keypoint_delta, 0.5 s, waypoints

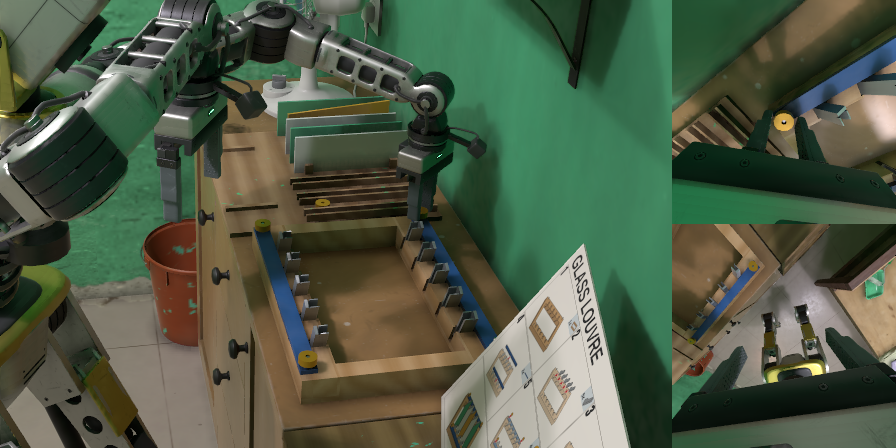R -143 615 1142, 0 100 0, -29 0 -96, 110. L 186 870 1580, 0 100 0, -56 -1 -83, 33. Base. Camera 941, 2 50 87, 100 -5 0

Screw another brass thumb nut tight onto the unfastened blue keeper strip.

L500500500510501543491500457 B500500500
